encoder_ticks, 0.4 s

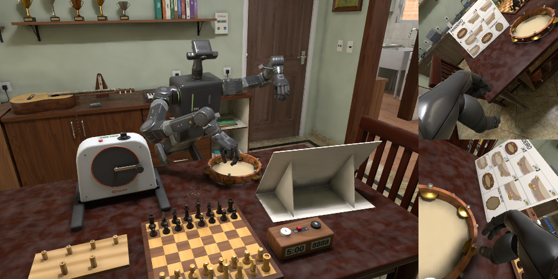R joints 80 34 -50 79 68 -76 -2, 650 -180 879, 0 0 -100, 81 58 0, 21, tips 15 30 125, 25 67 127, 6 65 126, -10 41 63, -21 40 57. L joints 110 100 -64 124 108 -83 4, 344 383 1010, 0 0 -100, -91 42 0, 52, tips 15 -14 124, 21 -80 126, 4 -80 125, -13 -81 122, -28 -83 109. Torso joints 175. Base. Camera 1572 -826 1450, -79 47 -38, 52 85 -2
2962,2437,1478,2942,2818,1182,2028,21,15,30,125,25,67,127,6,65,126,-10,41,63,-21,40,57,3303,3186,1319,3459,3277,1102,2088,52,15,-14,124,21,-80,126,4,-80,125,-13,-81,122,-28,-83,109,175,0,0,2048

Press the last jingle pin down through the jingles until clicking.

3014,2497,1481,3133,2781,1063,2301,47,15,14,125,24,80,126,6,80,125,-10,41,65,-21,39,59,3305,3186,1321,3458,3278,1100,2088,52,15,-13,124,21,-80,126,4,-80,125,-13,-81,122,-28,-83,109,174,0,0,2048
